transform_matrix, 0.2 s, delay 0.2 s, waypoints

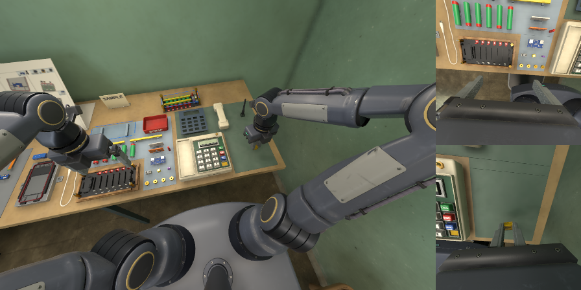R 349 -232 63, 0 0 -100, 19 -98 0, 17. L 301 265 178, 0 0 -100, 0 -100 0, 110. Base. Head -12 57. Camera 39 -14 606, 53 -11 -84, -20 -98 0
right matrix: 0.982 0.189 -0.001 0.349 0.189 -0.982 -0.005 -0.232 -0.002 0.005 -1.000 0.063; gripper: 0.017
left matrix: 1.000 0.000 -0.002 0.301 0.000 -1.000 0.001 0.265 -0.002 -0.001 -1.000 0.178; gripper: 0.110
base: 0.000 0.000 0.000
head: -0.203 0.999

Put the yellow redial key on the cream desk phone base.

right matrix: 0.994 0.112 -0.002 0.319 0.112 -0.994 0.000 -0.129 -0.002 0.000 -1.000 0.074; gripper: 0.015
left matrix: 1.000 0.000 -0.001 0.301 0.000 -1.000 0.002 0.265 -0.001 -0.002 -1.000 0.178
